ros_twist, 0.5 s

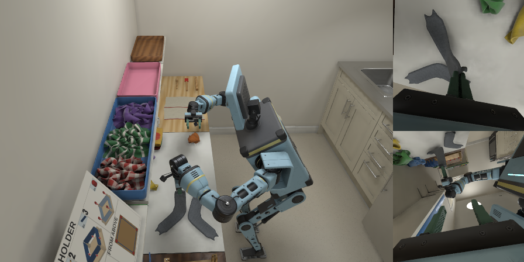R 450 -164 270, 1 100 1, -100 1 0, 60. L 541 239 149, 0 0 -100, 13 -99 0, 4. Base. Camera 518 1239 1348, -5 -78 -62, -100 5 2

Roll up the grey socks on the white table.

right_twist: {linear: {x: 0.000, y: 0.000, z: 0.000}, angular: {x: 0.00, y: 0.00, z: 0.00}}
right_gripper: {position: 0.060}
left_twist: {linear: {x: -0.012, y: 0.069, z: 0.125}, angular: {x: 0.00, y: 0.01, z: 0.02}}
left_gripper: {position: 0.005}
cmd_vel: {linear: {x: 0.000, y: 0.000}, angular: {z: 0.000}}
